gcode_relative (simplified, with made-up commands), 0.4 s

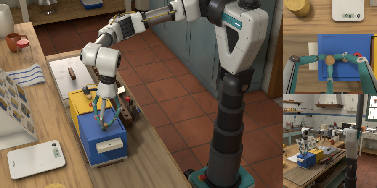R 620 -41 185, 14 -2 -99, -62 -78 -7, 21, tips 0 -17 198, 14 8 199, -15 9 199. Base. Camera 1084 1137 1212, -39 -72 -57, -87 48 -2

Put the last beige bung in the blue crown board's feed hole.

G91 G1 X-0.3 Y0.2 Z-16.5
